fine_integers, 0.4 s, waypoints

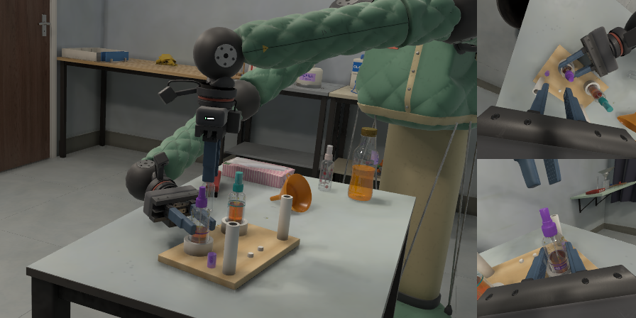R 1047 77 68, 15 98 -14, 99 -15 0, 35. L 1060 107 182, 0 0 -100, -81 -59 0, 30. Base. Camera 1727 756 449, -73 -64 -25, -67 73 9
104679,7744,6845,-14289,-12266,-12385,3495,106007,10687,18241,-27954,14264,21,3047,0,0,0

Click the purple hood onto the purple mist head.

104682,7780,6850,-14233,-12367,-12353,3253,106452,11733,17710,-31064,4250,21,3047,3,-9,0
